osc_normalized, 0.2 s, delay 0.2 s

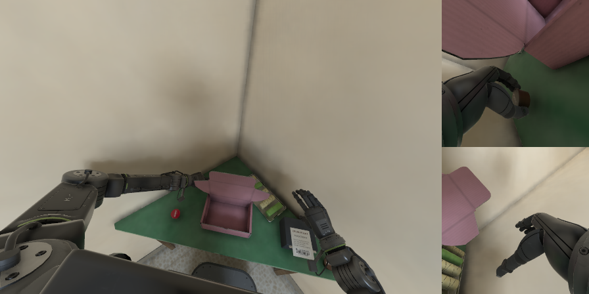R 381 -221 241, 74 22 -63, 52 40 75, 81, tips 13 -10 103, 18 89 104, 3 90 105, -11 90 102, -24 88 86. L 499 190 43, 30 -2 -95, -48 86 -17, 39, tips 13 -10 105, 20 -60 106, 5 -65 105, -8 -34 56, -18 -33 50. Base. Camera 130 15 770, 67 13 -73, 19 -98 0

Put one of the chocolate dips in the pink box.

[-0.002, 0.002, 0.001, 0.000, 0.000, 0.000, -1.00, 0.000, 0.000, 0.000, 0.000, 0.000, 0.000, 0.000, 0.000, 0.000, 0.000, 0.000, 0.000, 0.000, 0.000, 0.000, -0.238, 0.116, 0.015, -0.041, -0.097, -0.007, 0.46, 0.000, 0.000, 0.000, 0.001, 0.007, 0.003, 0.000, 0.000, 0.000, 0.000, 0.000, 0.000, 0.003, 0.000, -0.006, 0.000, 0.000, 0.000]
